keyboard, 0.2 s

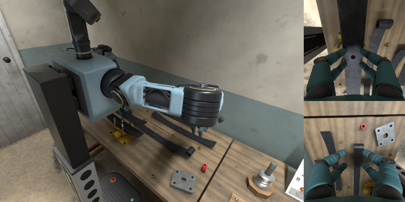R 252 532 585, 0 100 0, -66 0 -75, 38, tips 19 -27 131, 19 27 131, -19 27 131, -19 -27 131. L -175 561 793, 0 100 1, 66 0 75, 30, tips 18 20 131, 19 -26 131, -19 -26 131, -19 20 131. Base. Camera 740, 1 52 85, 100 -2 0

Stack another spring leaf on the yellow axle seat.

R> x1 L> f4 s11 x15
